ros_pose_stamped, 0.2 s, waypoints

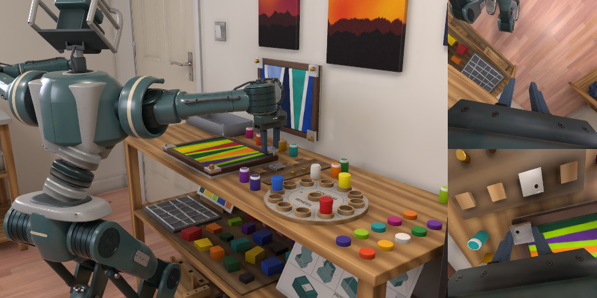R 431 -448 56, 1 1 -100, -85 53 0, 40. L 347 299 123, 0 0 -100, 1 100 0, 30. Base. Camera -1078 -998 541, 86 42 -29, 43 -90 -3
right_pose: {position: {x: 0.4305, y: -0.4477, z: 0.0563}, orientation: {x: -0.487, y: 0.874, z: 0.002, w: 0.007}}
right_gripper: {position: 0.0397}
left_pose: {position: {x: 0.3466, y: 0.2988, z: 0.1234}, orientation: {x: -0.004, y: -1.000, z: 0.000, w: 0.002}}
left_gripper: {position: 0.0300}
base: {forward: 0.0000, left: 0.0000, turn_left: 0.000}

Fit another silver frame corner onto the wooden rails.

right_pose: {position: {x: 0.4293, y: -0.4511, z: 0.0513}, orientation: {x: -0.487, y: 0.873, z: 0.001, w: 0.007}}
right_gripper: {position: 0.0303}
left_pose: {position: {x: 0.3466, y: 0.2989, z: 0.1233}, orientation: {x: -0.004, y: -1.000, z: 0.000, w: 0.002}}
base: {forward: 0.0000, left: -0.0001, turn_left: 0.000}
